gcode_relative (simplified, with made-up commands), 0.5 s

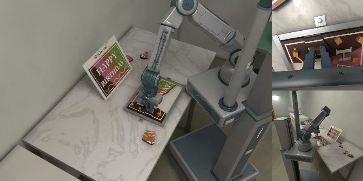R 128 464 38, 0 0 -100, 87 49 0, 12. Base. Camera -635 915 1124, 61 -30 -73, -44 -90 0

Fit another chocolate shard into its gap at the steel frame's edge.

G91 G1 X0.0 Y-0.2 Z-4.6 A0.0 B0.0 C-0.3 S11.3
